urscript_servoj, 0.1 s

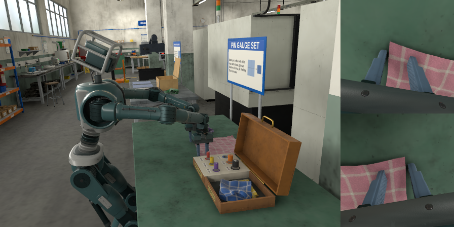R joints 85 14 -107 60 -84 71 -46, 568 -97 14, 0 1 -100, -100 -2 0, 37. L joints 82 19 -100 61 -91 76 -47, 574 135 13, 0 1 -100, 100 0 0, 36. Torso joints 368. Base. Camera 208 -1462 634, 13 96 -26, 99 -15 -5
servoj([1.4906, 0.2520, -1.8728, 1.0473, -1.4688, 1.2459, -0.8034]) # right
rq_move(170) # right
servoj([1.4260, 0.3374, -1.7387, 1.0598, -1.5963, 1.3201, -0.8289]) # left
rq_move(172) # left
set_torso([0.368])
set_base([0.000, 0.000, 0.0000])

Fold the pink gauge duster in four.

servoj([1.4829, 0.2481, -1.8733, 1.0368, -1.4682, 1.2435, -0.8107]) # right
servoj([1.4198, 0.3350, -1.7401, 1.0519, -1.5956, 1.3175, -0.8340]) # left
